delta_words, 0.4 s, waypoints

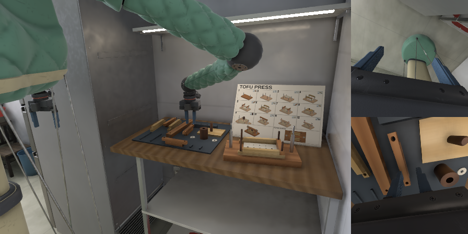R 65 385 1192, 0 100 0, 91 0 -41, 30. L -621 300 989, 0 100 0, 96 0 -26, 110. Base. Camera 1265, -2 28 96, 100 5 0

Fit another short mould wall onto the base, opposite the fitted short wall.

R left 17 down 15 away 12 tipaway 0 L right 0 B500500500
